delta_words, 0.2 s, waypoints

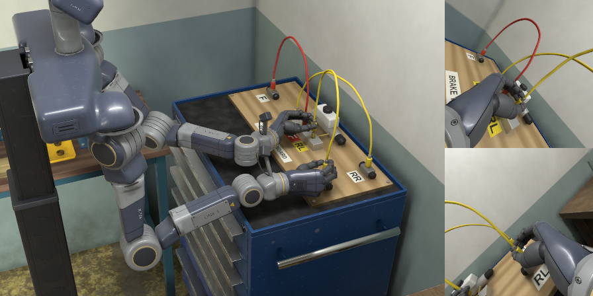R 263 1036 1370, 56 15 82, 83 -13 -54, 9, tips 16 36 124, 23 59 124, 6 60 125, -10 42 56, -22 42 51. L 251 1037 1568, 98 15 12, 10 13 -99, 9, tips 16 -36 124, 23 -60 125, 6 -60 126, -10 -43 56, -22 -42 51. Base. Camera 1124, -1 58 81, 100 1 0

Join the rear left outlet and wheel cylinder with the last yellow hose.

R down 2 close 9t501517494i499493498m500491496r500500500l500500500 L down 2 close 9t501481493i500508497m499511496r500500500l501501501 B500500500
